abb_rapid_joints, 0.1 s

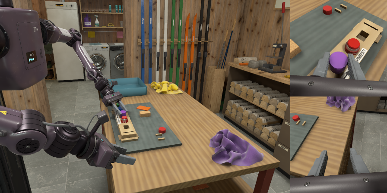R joints 7 94 -46 120 1 -3 -106, 483 -292 1033, 71 42 -57, 50 -86 0, 45. L joints 56 78 -108 112 7 -1 -120, 446 220 935, 59 -54 -60, -68 -74 0, 35. Torso joints 858. Base. Camera 505 -786 1414, 6 93 -36, 100 -6 1
T_ROB_R: MoveAbsJ [6.6,93.6,-45.6,119.9,1.2,-2.8,-106.1], vmax, fine, tool0;
T_ROB_R: g_MoveTo 45.4;
T_ROB_L: MoveAbsJ [55.5,78.1,-108.0,112.0,7.4,-0.8,-119.6], vmax, fine, tool0;
T_ROB_L: g_MoveTo 35.4;
Set_torso [857.9];
Set_base [0.0,0.0,0.0];

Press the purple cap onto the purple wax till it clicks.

T_ROB_R: MoveAbsJ [6.6,94.1,-45.8,120.3,1.5,-2.8,-105.9], vmax, fine, tool0;
T_ROB_L: MoveAbsJ [56.3,79.3,-107.5,113.8,5.3,-1.9,-119.4], vmax, fine, tool0;
T_ROB_L: g_MoveTo 0.2;
Set_base [0.1,0.0,0.0];
